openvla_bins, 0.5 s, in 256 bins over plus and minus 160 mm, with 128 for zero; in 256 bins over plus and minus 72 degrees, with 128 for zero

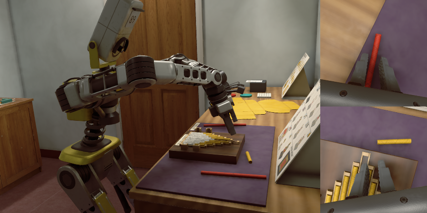R 262 88 1117, 40 90 20, 5 20 -98, 17. L 355 57 1454, 40 90 16, -14 23 -96, 21. Base. Camera 457, -6 -97 -23

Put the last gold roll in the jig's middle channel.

152 132 108 120 67 111 41 128 128 128 128 128 128 50 128 128 128
